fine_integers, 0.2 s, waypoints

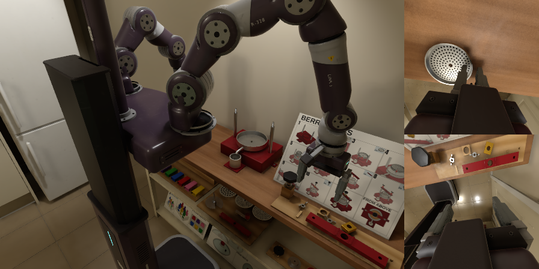R 239 -500 1037, 0 0 -100, 0 -100 0, 94. L 331 173 824, 1 0 -100, 1 -100 0, 23. Base. Camera -337 -653 1539, 58 62 -53, 71 -70 -4
23924,-49969,103650,-31395,-4,36,9400,33109,17349,82365,-31372,-142,-104,2290,0,0,0

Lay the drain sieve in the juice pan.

23907,-49968,103649,-31405,-2,18,9400,33133,17350,81804,-31381,-144,-159,2290,23,8,-4
